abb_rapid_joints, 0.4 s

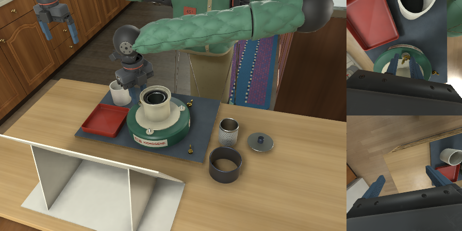R joints 124 66 -105 114 -72 99 -132, 653 -387 224, 0 0 -100, 0 100 0, 110. L joints 107 23 -102 98 -75 83 -49, 756 -43 97, 0 0 -100, -86 52 0, 29. Torso joints 515. Camera 1367 335 663, -67 -29 -68, -34 94 -6
T_ROB_R: MoveAbsJ [123.6,66.1,-104.7,113.9,-71.6,99.2,-132.4], vmax, fine, tool0;
T_ROB_R: g_MoveTo 110.0;
T_ROB_L: MoveAbsJ [107.5,23.3,-101.8,98.1,-75.2,82.9,-48.7], vmax, fine, tool0;
T_ROB_L: g_MoveTo 29.1;
Set_torso [514.6];

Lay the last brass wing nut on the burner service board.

T_ROB_R: MoveAbsJ [123.7,66.1,-104.7,114.0,-71.5,99.3,-132.4], vmax, fine, tool0;
T_ROB_L: MoveAbsJ [107.2,23.8,-102.0,99.0,-75.7,82.5,-48.4], vmax, fine, tool0;
